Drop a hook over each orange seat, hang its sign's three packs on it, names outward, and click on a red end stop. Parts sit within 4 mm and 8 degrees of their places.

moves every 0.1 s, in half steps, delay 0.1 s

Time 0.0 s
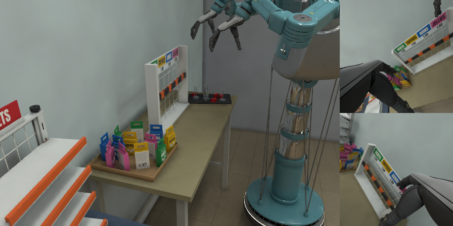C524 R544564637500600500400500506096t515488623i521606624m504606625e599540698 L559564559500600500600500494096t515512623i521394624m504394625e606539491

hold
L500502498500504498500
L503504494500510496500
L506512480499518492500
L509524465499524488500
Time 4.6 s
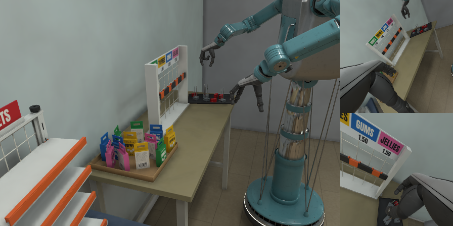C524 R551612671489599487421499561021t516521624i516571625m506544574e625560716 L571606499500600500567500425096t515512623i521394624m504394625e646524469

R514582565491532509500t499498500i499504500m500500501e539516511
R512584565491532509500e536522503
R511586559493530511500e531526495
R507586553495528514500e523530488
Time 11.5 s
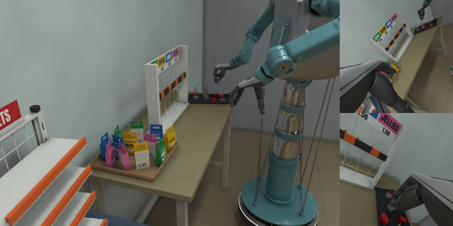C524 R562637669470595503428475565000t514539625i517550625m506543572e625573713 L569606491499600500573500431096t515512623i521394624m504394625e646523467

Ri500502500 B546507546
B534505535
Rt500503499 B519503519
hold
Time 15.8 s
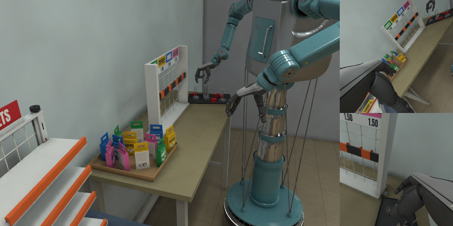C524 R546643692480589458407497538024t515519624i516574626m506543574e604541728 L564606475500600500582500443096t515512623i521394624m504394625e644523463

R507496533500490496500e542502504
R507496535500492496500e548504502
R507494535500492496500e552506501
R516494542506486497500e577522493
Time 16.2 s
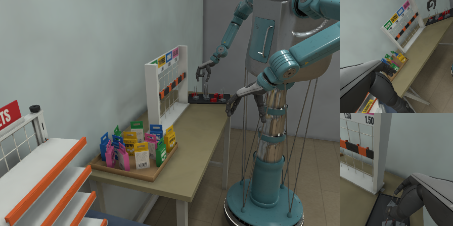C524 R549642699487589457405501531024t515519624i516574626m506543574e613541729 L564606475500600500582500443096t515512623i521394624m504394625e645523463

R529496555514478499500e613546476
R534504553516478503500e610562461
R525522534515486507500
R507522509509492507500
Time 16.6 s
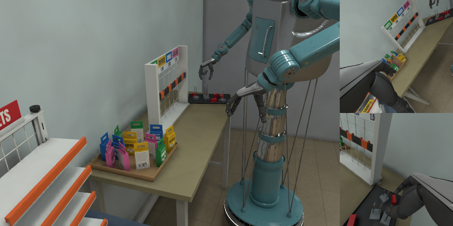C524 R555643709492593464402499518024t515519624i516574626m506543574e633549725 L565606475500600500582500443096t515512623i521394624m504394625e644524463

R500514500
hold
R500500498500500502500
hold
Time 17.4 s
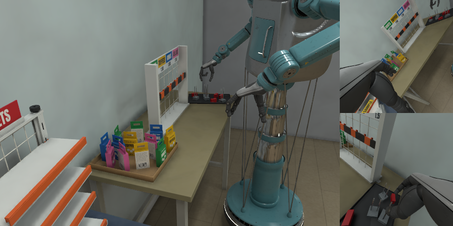C524 R555646709491594467401496516024t515519624i516574626m506543574e638555721 L564606475500600500582500443096t515512623i521394624m504394625e645524463

R500560502
R500572502502500500500
R500574500
R500566500t500502500i500497500
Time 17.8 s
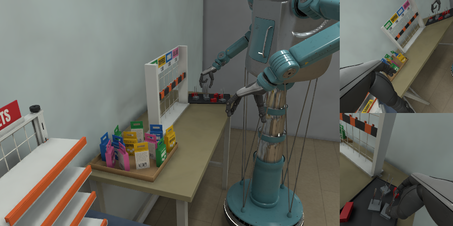C524 R556660709491594467401496515024t515519624i516574626m506543574e637567713 L564606475500600500582500443096t515512623i521394624m504394625e645524463

R500552500t500503500
R500540500t500507499i500492499m500500498
R500522502t500501500i500498500m500500501
Ri499500500
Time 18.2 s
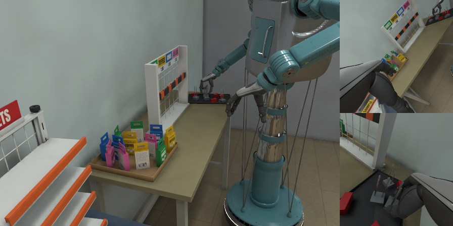C524 R555670709491594467401496516018t515524624i516569625m506543573e632578704 L564606475500600500582500443096t515512623i521394624m504394625e645524463

hold
Rt500499500
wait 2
R500502498
R500502498498500500500t500502500i500497500
Rt500505500i500494500
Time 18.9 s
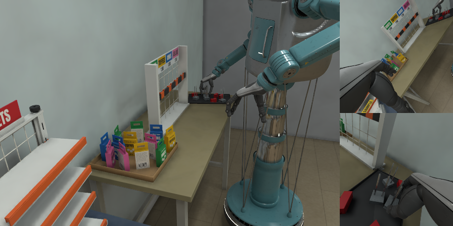C524 R555670709491594467401496516020t515522624i515571625m506543575e632578703 L564606475500600500582500443096t515512623i521394624m504394625e645524463

R500500500
Rt500504500i500494500
Rt500501500i500494500
Rt500499500i500496500
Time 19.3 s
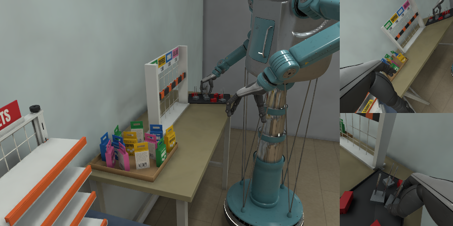C524 R556670709491594466401496516014t515526624i515566626m506543575e632579703 L564606475500600500582500443096t515512623i521394624m504394625e645524463

Rt500503499i501495498m500500499
Rt500508498i501492497m500500497
Rt501512497i502489496
Rm500500497
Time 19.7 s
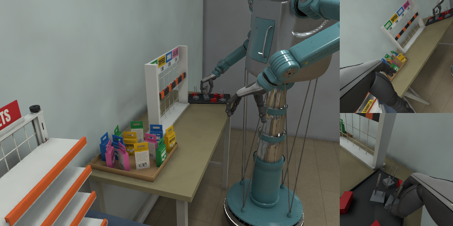C524 R555670709491594466401496516012t515526624i515563625m506543574e632579703 L564606475500600500582500443096t515512623i521394624m504394625e645524463

Rt501511498i502489497m500500497
Rm500500497
Rt500511498m500500497
R500498500
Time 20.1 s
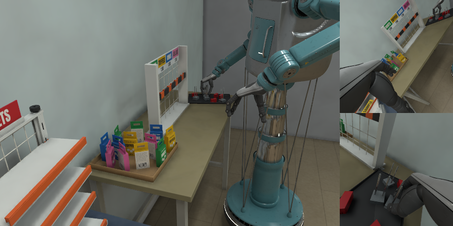C524 R556670709491594466401497516010t516528624i516563625m506543569e632579703 L564606475500600500582500443096t515512623i521394624m504394625e645524463

R500480500t500511497i501488496m500500497
R500458500m500500497e524470526
R500430502m500500497e530444547
R500410500i502488496m500500497e526420565
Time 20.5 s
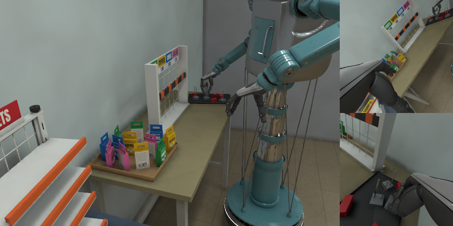C524 R556664709491594467401497516010t515528624i515563625m506544566e634575706 L564606475500600500582500443096t515512623i521394624m504394625e645524463

R500400498500498502500
R499400492501496506500
R494408479505490516500m500501499
R489422463508482525500
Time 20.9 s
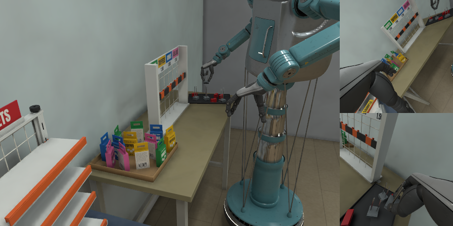C524 R555644709489594468401493513010t515527624i515563625m506544564e638556720 L564606475500600500582500443096t515512623i521394624m504394625e644523463

R483444446511480531500
R474466429515478531500e529540464
R464486410515478529500e500538476
R459500396516480527500e457516508
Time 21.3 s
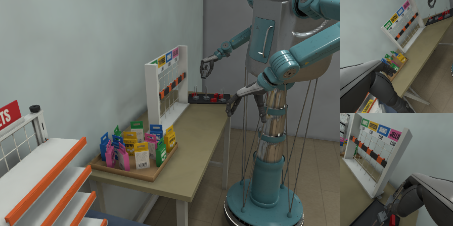C524 R550633696473593474404471497011t515527624i515563625m506544563e646557717 L565606475500600500582500443096t515512623i521394624m504394625e645524463

R459506390518480526500e417496533
R463508392520482522500
R465504393522482520500
R465502393525482518500
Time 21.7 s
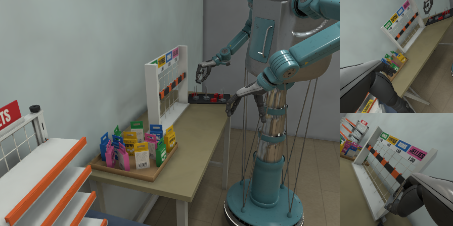C524 R541634674460590482412457479011t515527624i515562625m506544563e632559720 L564606475500600500582500443096t515512623i521394624m504394625e644523463

R465496391527480518500
R465492391528480519500
R465488393528480519500
R465482395528480519500
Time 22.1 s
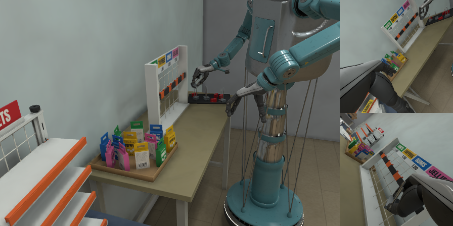C524 R533634651449586494423452459011t515527624i515562625m506544563e619569715 L564606475500600500582500443096t515512623i521394624m504394625e644523463

R467478399530480519500
R466476403530480519500e440536451
R466476407530480519500e438532448
R466474409530482519500e441530445
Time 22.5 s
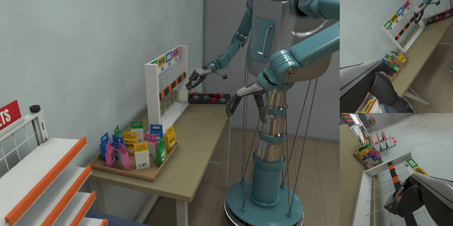C524 R525629630438578504437453438011t516527624i515562625m506544563e608578705 L564606475500600500582500443096t515512623i521394624m504394625e644523463

R466474411530484519500e443526439
R465472413530484519500
R463472416532484519500
R461472418532486519500
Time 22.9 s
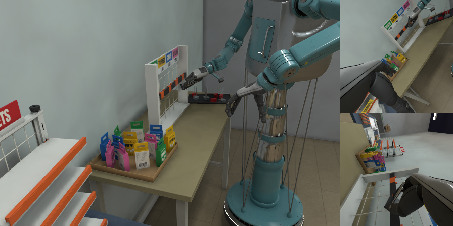C524 R517623612427567513451462422011t516527624i515562625m506544563e595584692 L564606475500600500582500443096t515512623i521394624m504394625e644523463

R459474420532486521500
R458476424532488521500
R456476430532490519500
R451480436532492519500
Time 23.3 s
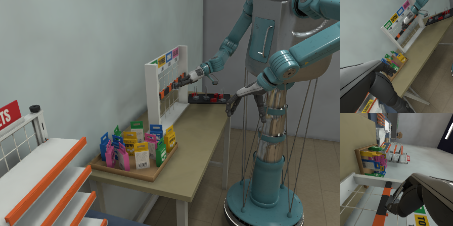C524 R508617595417551520463476410011t516527624i515562625m506544563e584586676 L564606475500600500582500443096t515512623i521394624m504394625e644523463

R447486445532494519500
R448492455533494517500e457480438
R456500474527498514500e466482455
R465506491519500512500
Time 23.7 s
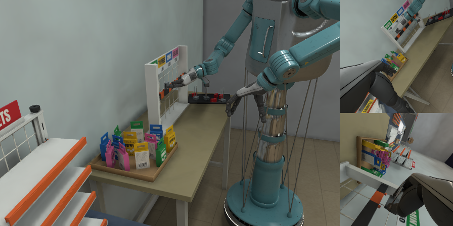C524 R496614585410534527469494405011t516527624i515563625m506544563e575583662 L564606475500600500582500443096t515512623i521394624m504394625e644523463

R480506500
hold
hold
hold
hold
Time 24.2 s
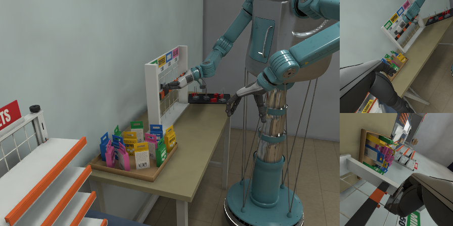C524 R493614584409529529469499405011t516527624i515563625m506544563e572582658 L564606475500600500582500443096t515512623i521394624m504394625e645523463

R494508501501502494500
R490518503501502492500
R490520501501502494500
R496520500
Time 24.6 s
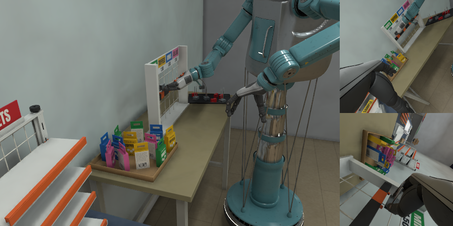C524 R492617585410532530468500405011t516527624i515563625m506544563e572581657 L564606475500600500582500443096t515512623i521394624m504394625e645523463

R500522498500500498500
R502526500
R500526500
R500524500
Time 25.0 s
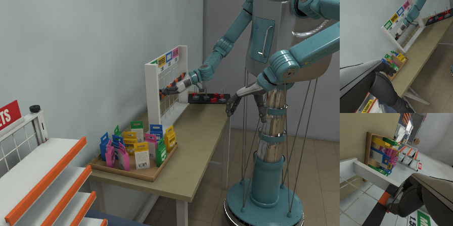C524 R491622585411533531468501405011t516527624i515563625m506544563e573582655 L564606475500600500582500443096t515512623i521394624m504394625e645523463

R500520500
R500514500
R500508500
hold
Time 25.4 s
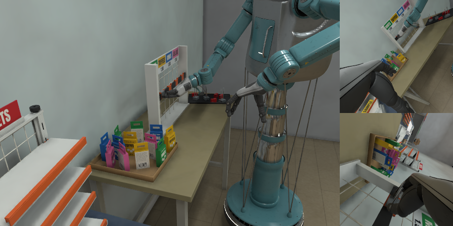C524 R491626585411533531468501405011t516527624i515563625m506544563e573582653 L564606475500600500582500443096t515512623i521394624m504394625e645523463

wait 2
Rt500506499i501494499
Rt501500500i500499500
R500500500t500499500i500501500
Rt500498500i500502500
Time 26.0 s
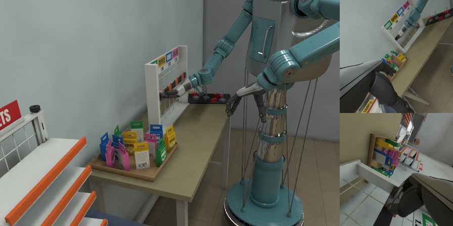C524 R491626585411533530468501405012t516527624i515563626m506544563e574582653 L564606475500600500582500443096t515512623i521394624m504394625e645523463

Rt500498500i500502500
Rt500497500i500503500
Rt500493500i500508500m500500503
Rt499494500i500508500m500500506
Rt499496500m500500507
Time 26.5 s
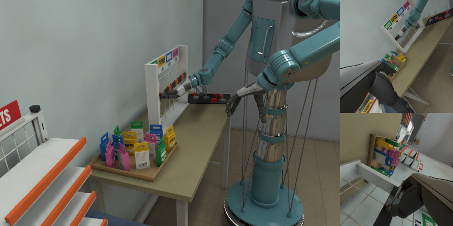C524 R491626585411533530468501405018t516523624i515568625m506544563e573582653 L564606475500600500582500443096t515512623i521394624m504394625e645523463

Rt499500500m500500506
Rm500499505
Rm500499504
hold
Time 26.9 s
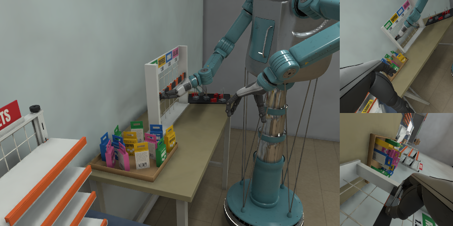C524 R491626585411533530468501405024t515520624i515574626m506544571e573582653 L564606475500600500582500443096t515512623i521394624m504394625e645523463

hold
R519490494
R539480487
R558470479
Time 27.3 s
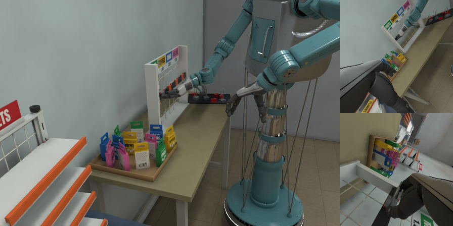C524 R494625584411533530468501405023t515520624i515574626m506543574e574583653 L564606475500600500582500443096t515512623i521394624m504394625e645523463

R568464476498500500500
R561468487488502497500
R548474506476506494500e520512528
R534480529469510491500
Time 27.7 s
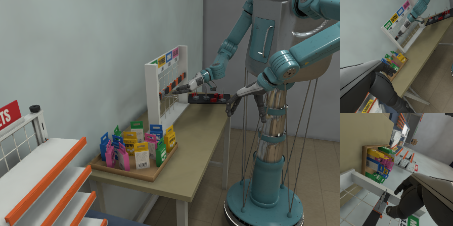C524 R507618581412537529467496406023t515520624i515574626m506543574e579586656 L564606475500600500582500443096t515512623i521394624m504394625e645523463

R526486546467510491500
R519492562467514491500
R516494568467516489500
R514498571469518489500
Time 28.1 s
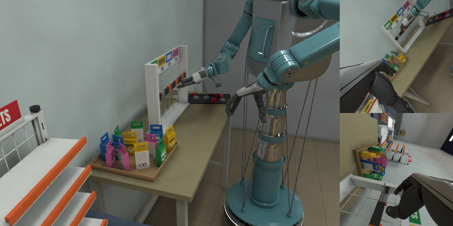C524 R512616591417550526458476413023t515520624i515574626m506543574e584588667 L564606475500600500582500443096t515512623i521394624m504394625e644524463

R514500573469520489500
R515502576469522491500
R515504576471522491500e536494551
R515506576473522492500
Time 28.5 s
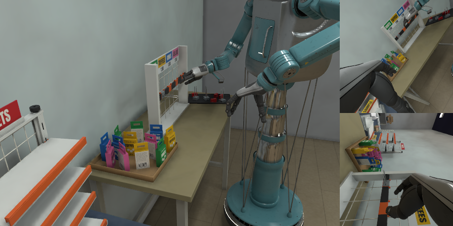C524 R516616607425562525444461427023t515520624i515574626m506543574e593589679 L564606475500600500582500443096t515512623i521394624m504394625e645524463

R516506574473524490500
R516508572473526490500
R516508570473526492500
R518508568473526492500
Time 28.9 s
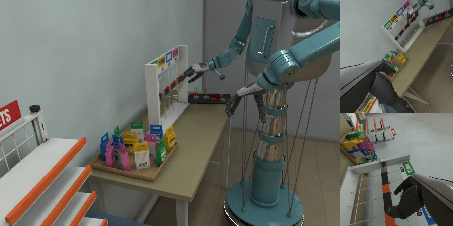C524 R519618622434572523429453447023t515520624i515574626m506543574e600587688 L564606475500600500582500443096t515512623i521394624m504394625e644523463

R520508568475526492500e533488535
R520510568475528492500
R521510564475528492500
R523512562477528492500
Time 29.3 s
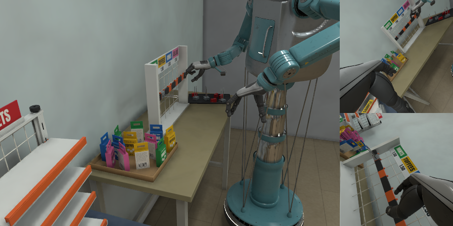C524 R524620637443580520418449472023t515520624i515574626m506543574e608585696 L564606475500600500582500443096t515512623i521394624m504394625e644523463

R523512562479530492500
R523512560479530492500
R525512560476530494500e530486519
R525514558478530494500
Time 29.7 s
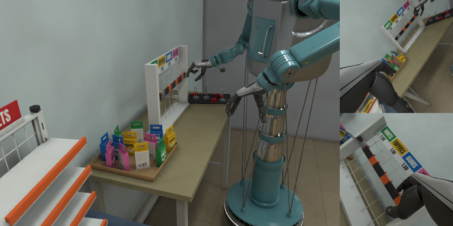C524 R529623650452586517412452499023t515520624i515574626m506543574e616582700 L564606475500600500582500443096t515512623i521394624m504394625e644523463

R525514556478532494500
R527514555478532494500
R527514555480532494500
R527514555482532494500
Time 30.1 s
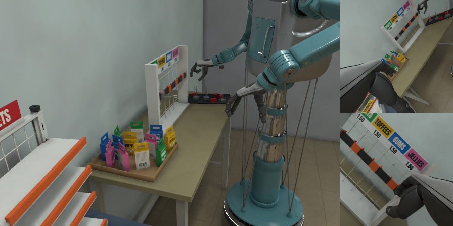C524 R535626662459590512414457527023t515520624i515574626m506543574e623580704 L564606475500600500582500443096t515512623i521394624m504394625e644523463

R527514555482534494500e526490506
R528516553480534496500
R528516553482534496500
R528516551482534496500
